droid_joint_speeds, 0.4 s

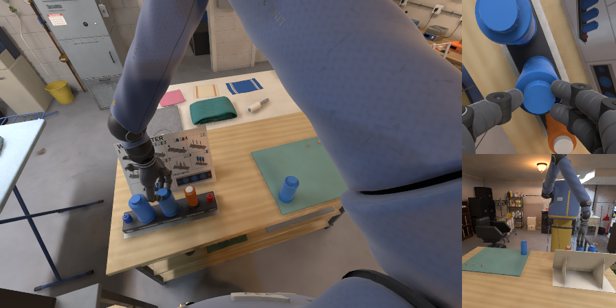R joints 119 -16 -138 108 -31 13 -133, 585 194 204, 1 0 -100, 94 -34 1, 31, tips 0 -30 177, 15 23 179, -15 24 178. Torso joints 907. Head -9 48. Camera 136 -14 881, 66 -11 -74, -16 -99 0

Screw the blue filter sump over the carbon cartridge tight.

[-0.08, 0.07, 0.09, -0.01, -0.15, -0.03, 0.16, 0.91, 0.000, 0.047, -0.015, 0.000, -0.030, -0.012, 0.000, -0.036, -0.013, -0.002, 0.00, 0.00]
